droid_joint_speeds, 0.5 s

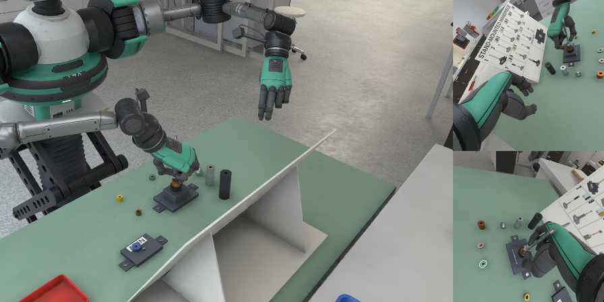R joints 91 37 -85 99 -93 57 -161, 502 12 70, -22 11 -97, 68 73 -7, 6, tips 17 32 108, 18 60 110, 7 45 63, -10 42 56, -22 42 51. L joints 119 63 -103 88 119 -63 -34, 566 263 175, 0 -1 -100, -58 81 -1, 27, tips 15 -26 124, 24 -68 126, 7 -67 125, -10 -40 66, -22 -39 60. Torso joints 220. Base. Camera 1066 -528 656, -51 66 -55, 76 64 6

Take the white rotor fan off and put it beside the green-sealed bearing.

[0.00, 0.00, 0.01, 0.00, 0.00, 0.01, 0.00, 1.00, 0.000, -0.005, 0.005, -0.001, 0.005, 0.007, 0.000, 0.000, 0.000, 0.000, 0.000, 0.000, 0.000, 0.000, 0.000, 0.00, 0.00, 0.00, 0.00, 0.00, 0.00, 0.00, 0.72, 0.000, 0.000, 0.000, 0.000, 0.000, 0.000, 0.000, 0.000, 0.000, 0.000, 0.000, 0.000, 0.000, 0.000, 0.000, 0.000, 0.000, 0.000, 0.000]
